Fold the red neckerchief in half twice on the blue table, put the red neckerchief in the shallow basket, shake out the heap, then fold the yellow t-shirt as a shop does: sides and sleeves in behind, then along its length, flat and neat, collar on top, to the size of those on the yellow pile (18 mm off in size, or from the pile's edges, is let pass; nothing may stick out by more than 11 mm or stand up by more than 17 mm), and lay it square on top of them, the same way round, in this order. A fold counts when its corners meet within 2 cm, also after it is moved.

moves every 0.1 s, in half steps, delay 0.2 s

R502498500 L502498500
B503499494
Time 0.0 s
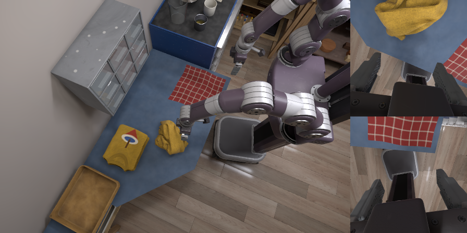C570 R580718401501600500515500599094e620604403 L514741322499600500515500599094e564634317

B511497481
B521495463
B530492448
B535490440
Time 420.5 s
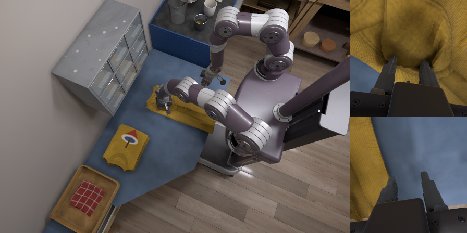C570 R547772404484598507539500592044e553646401 L485796375500600500599500514054e516682348

hold
L503500496500500500511
L502500495
L502498495500500500504
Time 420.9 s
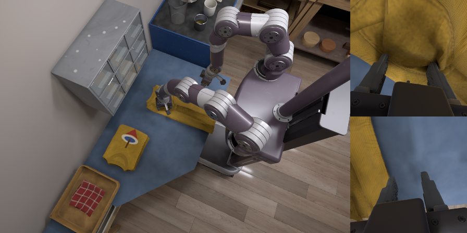C570 R547772404484598507539500592044e553646401 L485796374500600500599500514080e515682348

hold
hold
hold
L502498499
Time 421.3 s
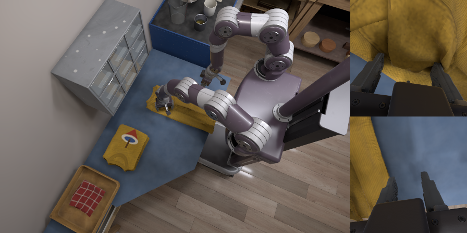C570 R547772404484598507539500592044e553646401 L485796373500600500599500514084e515681348

L502490499
L501480497
L501468497
L501460497
L501458497
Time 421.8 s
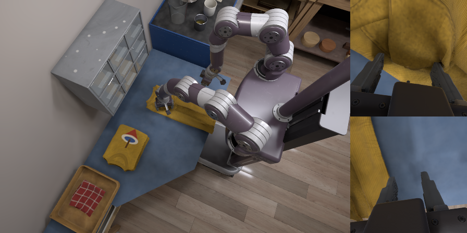C570 R547772404484598507539500592044e553646401 L485793373500600500599500514084e515677348

L498460496500498500500
L492466493500494500500
L485470487500490500493
L475472481500484500500
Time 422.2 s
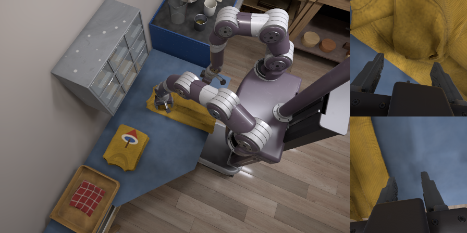C570 R547772404484598507539500592044e553646401 L484784373499600500599501516084e515670347

L466472474500476500494
L457474469500470500500
L453474467499468498493
L453478465499468498500
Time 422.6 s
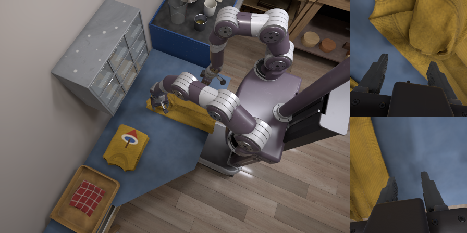C570 R547772404484598507539500592044e553646401 L477779367499600501595500532071e511666342

L454480468498468501496
L463486473498472501500
L470488479500478500500
L485494487
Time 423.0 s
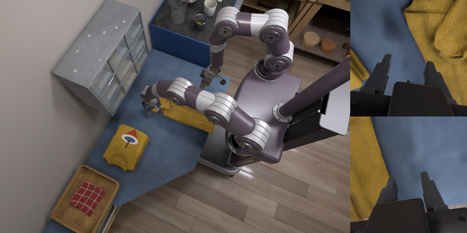C570 R547772404484598507539500592044e553646401 L467775361500600500585500553060e507666337

L496496495
hold
hold
hold
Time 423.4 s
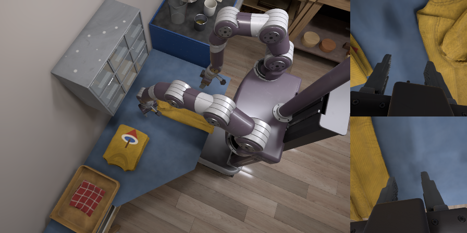C570 R547772404484598507539500592044e553646401 L465774359500600500582500557060e506666336

hold
L503498501
hold
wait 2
L504498498
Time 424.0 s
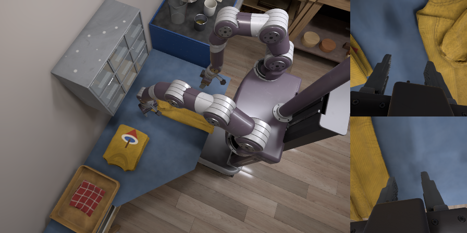C570 R547772404484598507539500592044e553646401 L465774359500600500582500557060e506666336

L508498498 B502500500
L512498497 B505501500
L514500496 B507502500
L518500496 B509502500
L522498494 B511502500
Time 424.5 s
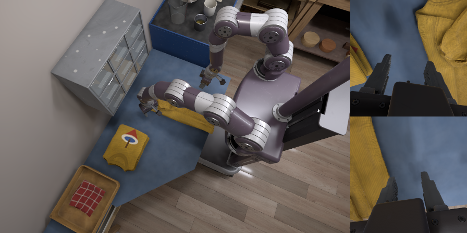C570 R544772404484598507539500592044e552646401 L465774359500600500582500557060e505665336

L525498493 B512502500
L530498493 B513502500
L530498493 B514503500
L532498492 B515503500
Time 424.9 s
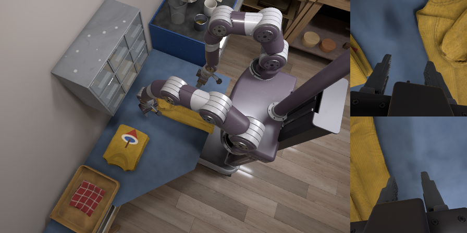C570 R539772405484598507539500592044e547646403 L465774360500600500582500557060e501661338

L531498490 B515503500
L531498490500498500500 B515503500
L530498493 B515503500
L530498493500500500500 B514503500
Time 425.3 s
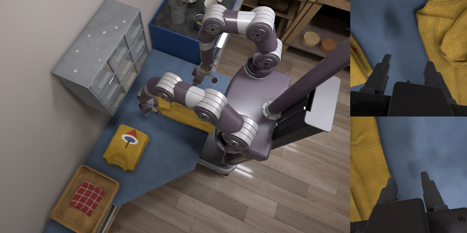C570 R532772407484598507539500592044e540646404 L465774359500600500582500558060e497658340

L526498494 B513503500
L525498493 B511502500
L522498494 B510502500
L518498496 B508501500
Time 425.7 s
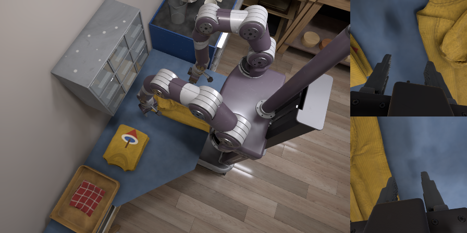C570 R527772408484599507539500592044e534646405 L465774359500600500582500557060e493655341

L512498497 B506501500
L507498497
hold
hold
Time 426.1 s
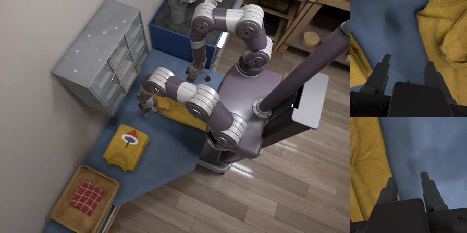C570 R525772409484599507539500592044e532646406 L465774359500600500582500557060e491654342

hold
hold
hold
R510502493498500496500
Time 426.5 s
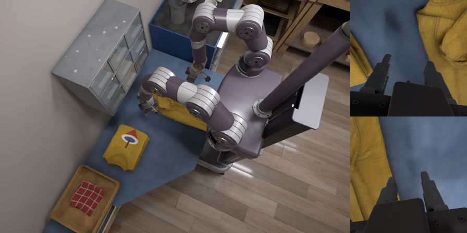C570 R525772409484598507539500592044e532646406 L465774359500600500582500557060e491655342

R519504484497500493503
R526508479495500489500
R528510476494498487500
R532512474494498487500
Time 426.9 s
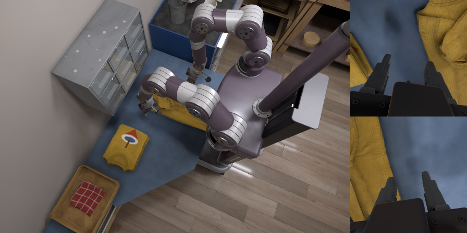C570 R529773406490599504539500592047e531646405 L465774359500600500582500557060e491655342

R533512471494500487500
R536512468493500485500
R535514466493498485503
R535516466494498487500
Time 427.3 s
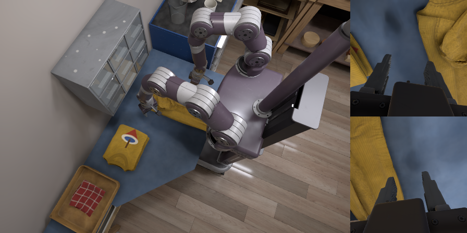C570 R536776400499600500538500592047e530649402 L465774359500600500582500557060e491655342

R537514465494500487500
R537514465495500489500
R535516466496500491500
R534516464496500491500
